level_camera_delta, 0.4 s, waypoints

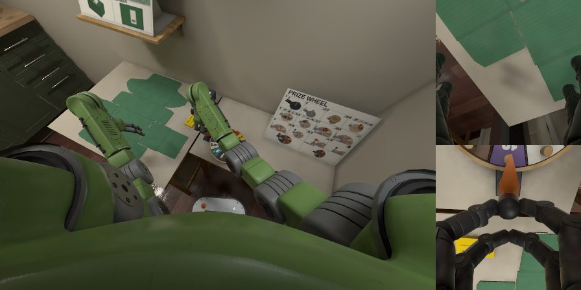R -78 683 429, 0 100 0, -36 0 -93, 17, tips 18 -16 146, 18 17 146, -18 5 142, -18 -5 142. L -454 646 340, 0 100 0, 81 0 58, 126, tips 18 74 147, 18 -74 147, -18 -74 147, -18 74 147. Base. Camera 792, 0 90 43, 100 0 0

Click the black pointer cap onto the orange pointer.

R501508500500500500485t500520491i500472487m500486492r500515492 L500500500 B500500500
